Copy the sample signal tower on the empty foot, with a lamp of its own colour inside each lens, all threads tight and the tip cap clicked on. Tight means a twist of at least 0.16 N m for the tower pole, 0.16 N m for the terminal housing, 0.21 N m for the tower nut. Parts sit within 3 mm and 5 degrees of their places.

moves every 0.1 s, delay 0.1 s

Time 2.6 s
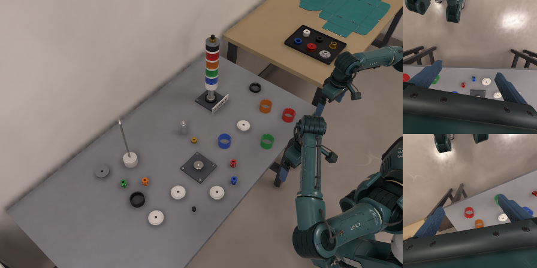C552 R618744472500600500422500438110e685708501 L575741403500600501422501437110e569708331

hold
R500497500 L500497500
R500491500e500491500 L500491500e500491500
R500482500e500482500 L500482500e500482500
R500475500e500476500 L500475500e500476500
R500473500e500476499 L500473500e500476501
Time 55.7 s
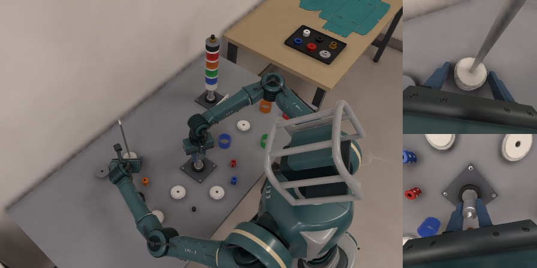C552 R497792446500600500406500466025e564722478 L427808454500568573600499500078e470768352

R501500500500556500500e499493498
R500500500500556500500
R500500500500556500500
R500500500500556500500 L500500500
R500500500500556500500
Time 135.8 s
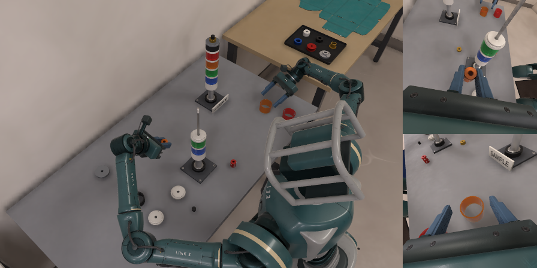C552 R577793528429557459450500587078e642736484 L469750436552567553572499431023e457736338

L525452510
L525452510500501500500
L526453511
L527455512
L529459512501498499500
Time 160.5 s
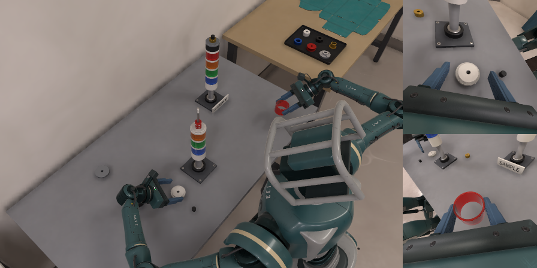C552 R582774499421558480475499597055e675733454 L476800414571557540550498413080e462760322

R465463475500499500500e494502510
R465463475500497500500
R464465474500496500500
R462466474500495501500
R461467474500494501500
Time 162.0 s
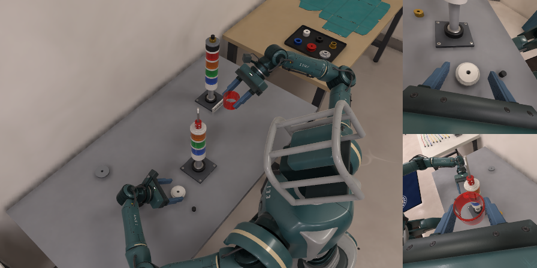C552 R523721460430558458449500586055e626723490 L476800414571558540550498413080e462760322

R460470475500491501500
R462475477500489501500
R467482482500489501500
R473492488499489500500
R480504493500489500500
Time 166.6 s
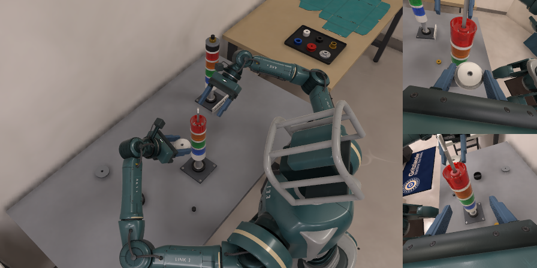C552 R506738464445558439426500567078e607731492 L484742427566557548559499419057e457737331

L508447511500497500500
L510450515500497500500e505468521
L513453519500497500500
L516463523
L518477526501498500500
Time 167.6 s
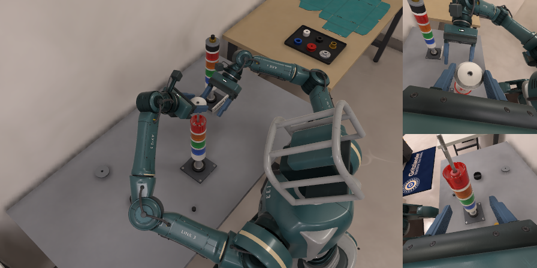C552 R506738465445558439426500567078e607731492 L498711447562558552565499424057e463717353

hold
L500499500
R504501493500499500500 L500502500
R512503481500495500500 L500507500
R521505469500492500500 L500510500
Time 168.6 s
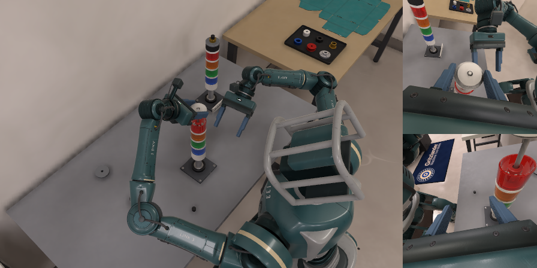C552 R523742440459558429413499550078e615734492 L498721447562558553565499424057e461722352

R533508451499487499500 L500529500
R532508451499488500500 L500519500
R527511451500490500500 L500508500
R518514453500493500500 L500503500
R504517459500498500500
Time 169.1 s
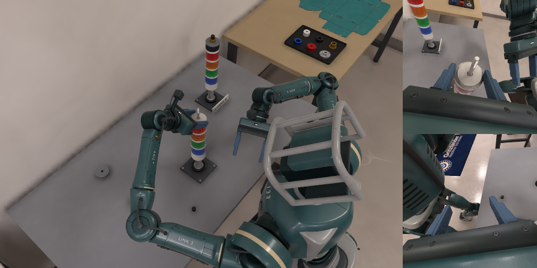C552 R539747414475558423405499531078e617734492 L498731447562558553565499424057e460729350

R489519468500504500500
R474521478500511500500
R460523487499516500500e472497500
R452522495499519500500e470495498 Le500501500
R449521501500520500500 Le500497499
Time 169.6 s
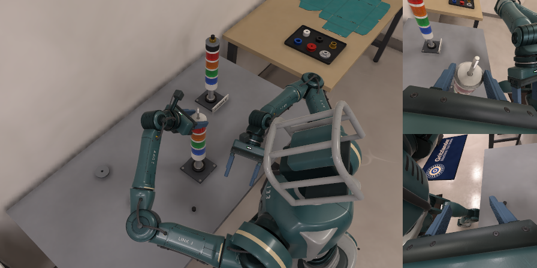C552 R528758401463557427411500545078e604735492 L498731447562558553565499424057e460729350

R449521504501521500500
R449520505501521501500
R449520505500521501500
R450520506500521500500
R450521506500521500500
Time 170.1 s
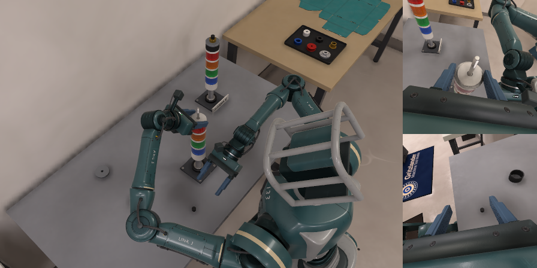C552 R502769402440557444432500573078e586735489 L498731447562558553565499424057e460728349

R449520506500521501500
R450520506500521501500
R450521507501522500500
R450521507501522500500
R451521507500521500500
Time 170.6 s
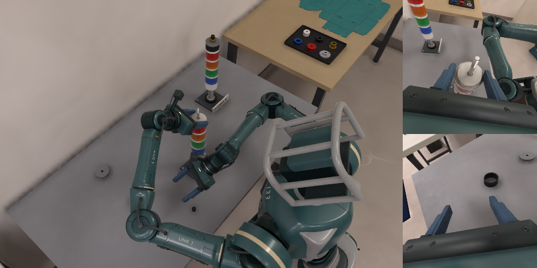C552 R476779404424558469462500593078e568749480 L498731447562558553565499424057e460728349

R452520507500521501500e470520467
R452520507501521501500e470516464
R453521507501521500500e471516460
R453522507500521500500e471514457
R458519507500520500500
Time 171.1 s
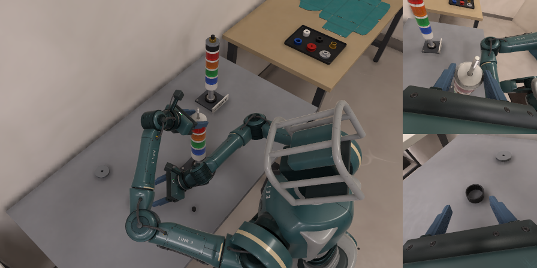C552 R452790406418558498497500600078e552759462 L498731447562558553565499424057e460728349

R466516506501516500500e478502464 L500500499
R478510505501511500500e485497475
R489504504e493496489
hold
hold
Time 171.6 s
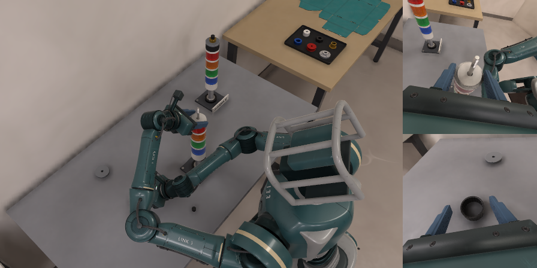C552 R439796408419557514517499599078e542760447 L498731447562558553565499424057e460728349

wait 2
R496511501e498498497
R491522502e497498493
R491522502e496500491
R494516502e497499494
R497508500e498498497
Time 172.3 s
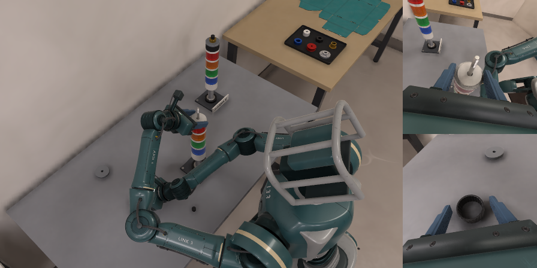C552 R437801409419557515517499598078e541760444 L498731447562558553565499424057e460728349

Re499498499
hold
R500500501500500500472 L500500500500500500512
hold
hold
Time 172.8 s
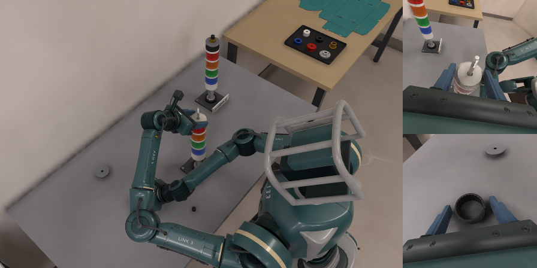C552 R436804409419557515517499599075e541759443 L498731447562558553565499424059e460728349

hold
hold
hold
L498500499
R500500500500500500492 L490499492
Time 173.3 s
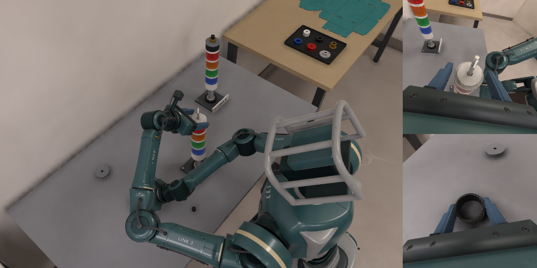C552 R436804409419557515517499599055e541759443 L498731447562558553565499424069e460728349

L479498484
L472501483500498500500
L468507487500496500500
L460516495500493500500
L452524501500490500500
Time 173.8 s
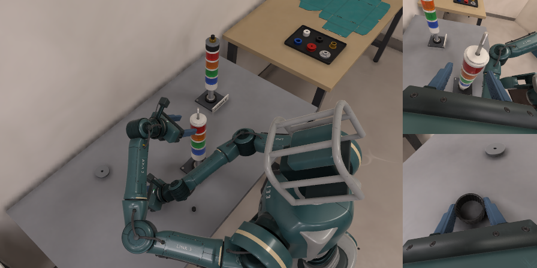C552 R436804409419557514517499599055e541759443 L485733440560558555568499427069e458729342

L449530505500487500500
L449531507500486500500
L450531507500486500500
L450530507500487500500
L449531506500486500500
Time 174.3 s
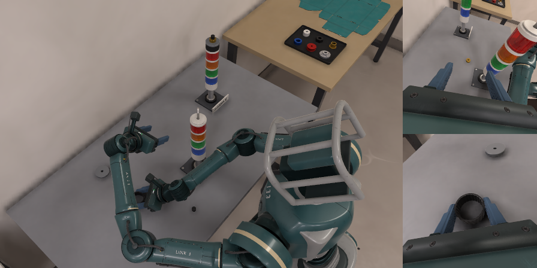C552 R436804409419557515517499599055e541759443 L461747443548558566581499442069e457736338

R500498500 L450532506500485500511
R502486500500501500500 L451534504500484501500
R506472502500502500500 L452535502500483501500
R515460506500503500500 L453537500500481500500
R523454509500505500500 L455537499500480500500
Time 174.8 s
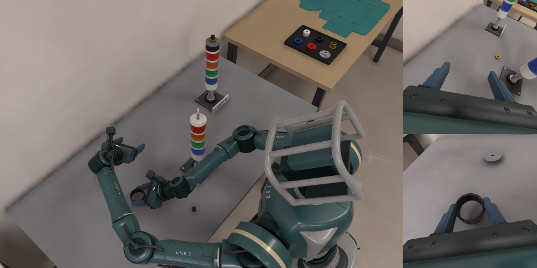C552 R438797409420557516519499598055e541757445 L433767444525558577595499469080e458742338

R528451511500506500500 L459537497500480500500
R531452511500507500500e507475523 L462537495500480500500
R532453512500507500500e508477521 L465536493500480501500
R532454512500508500500e508477518 L467536492500480501500
R533454512500508499500 L468535491500479500500
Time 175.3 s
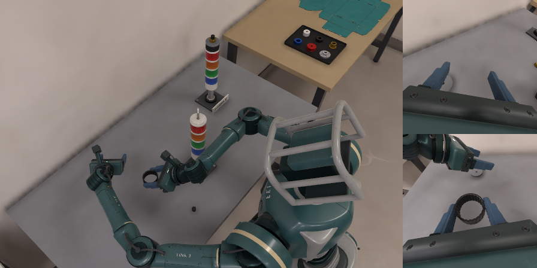C552 R453771415421557524530500596055e544746458 L412787441496559581600500505080e459749337

R533453512500507499500 L470534491500480500500
R533453512500507500500 L475529493500484500500
R532453513500508500500 L481522495500488500500
R532453512500508500500e509463510 L490512497500493500500
R533453512500507499500e513449509 L496504498
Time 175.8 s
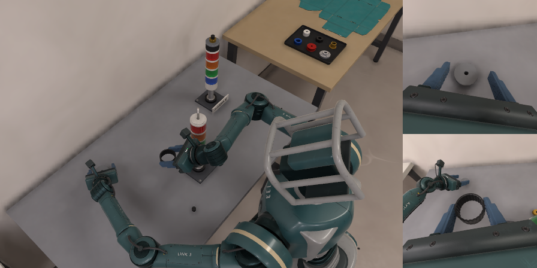C552 R470747421425557534542500591055e549734465 L400802437473559576594500533080e460754338

R533453512500507499500e517447508
R533453512500507499500e521447505
R532453513500507500500e528444504
R532453515500507500500e534445503
R530455518500506500500e538453503
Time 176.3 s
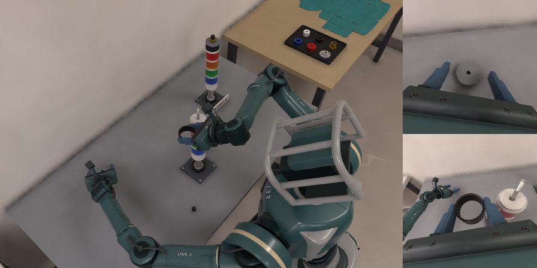C552 R487722428430557543553500585055e559707469 L399802437472559576594500534080e460754338

R527459521500504499500e539465505
R518471524e532484510
R508484526500498500500 L500500500
R497499529500495500500
R492510530500494500500
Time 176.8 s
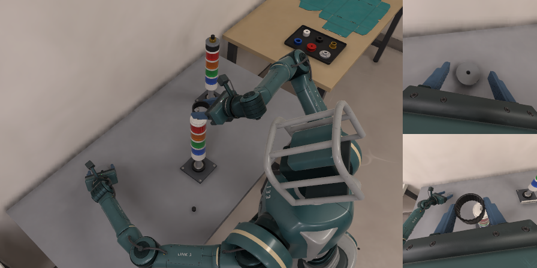C552 R497706440431557545555500584055e576693473 L399802437472559576594500534080e460754338

R493521521500496500500
R497528510500498501500
R499531502
R500529500
R500518499
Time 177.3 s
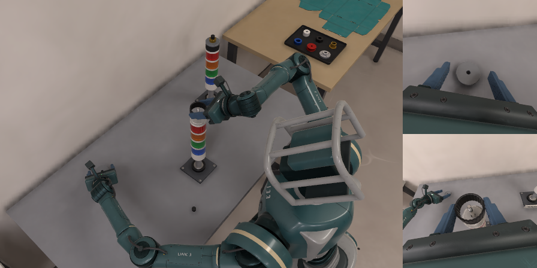C552 R495719447429557541550500586055e581703481 L399802437472559576594500534080e460754338

R500507500
hold
R500500500
L500501501
R501504499 L498508505
R501508500 L497514509
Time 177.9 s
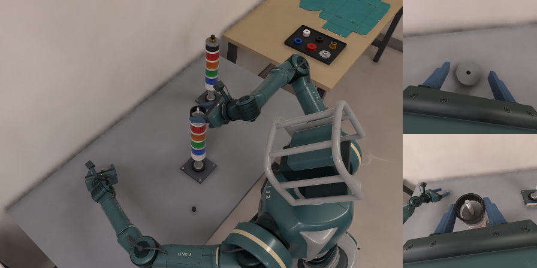C552 R495722447429557541550500586055e580705482 L399802437472559576594500534080e460754338

R500509501 L497515510
R500507500 L498511507
R500503499500500499500 L499506503
R500501500
hold
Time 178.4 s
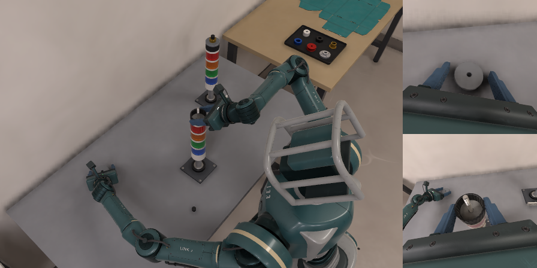C552 R495726447429557541550500586055e580706482 L398808441473559576594500534080e463758346

hold
hold
R500500500500500500512 L500500500500499500472
hold
hold
hold
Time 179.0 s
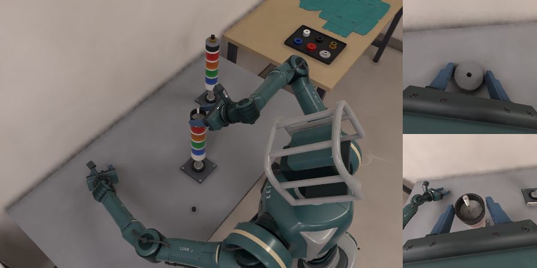C552 R495726447429557541550500586067e580706482 L398808441472559576594500535061e463758346

hold
hold
R502500499 L500500500500500500493
R512499493 L500500500500500500504
R522498487e507492500
R524499486499497500500e511493501
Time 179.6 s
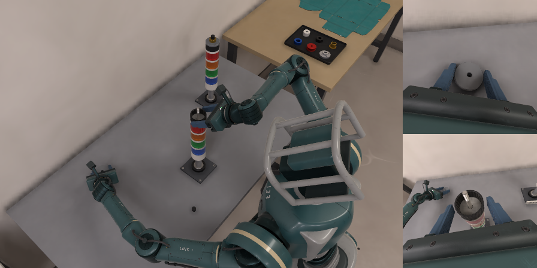C552 R497725446429557541550500586067e581706482 L398808441472559576594500535057e463758346

R520501490499494498500
R513505497498489497500
R506509501498485495500
R502510504498482494500
R501510505498481494500
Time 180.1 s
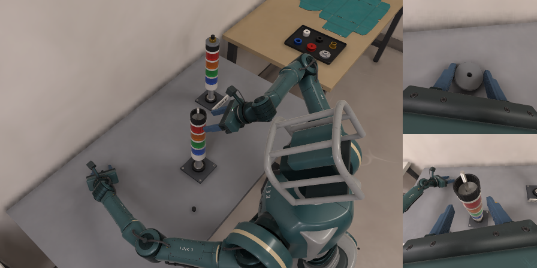C552 R506728442426562527534500594067e589708486 L398808441472559576594500535057e463758346

R501510506499481495500
R501511507499481495500
R501510506499481494500
R502510506500481494500
R502510506501481494500
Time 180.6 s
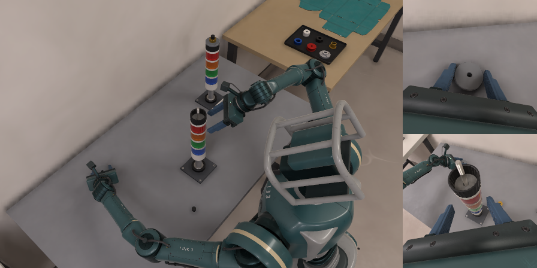C552 R506732445428569502503500600067e600718491 L398808441472559576594500535057e463758346

R502510507501481494491 L500498500
R503510507501481494500 L502487500500501500500
R503511507501481494500 L505474500500502500500
R503510507502481494500 L515463500500504500500
R503510508503481495500 L527458500500506500500
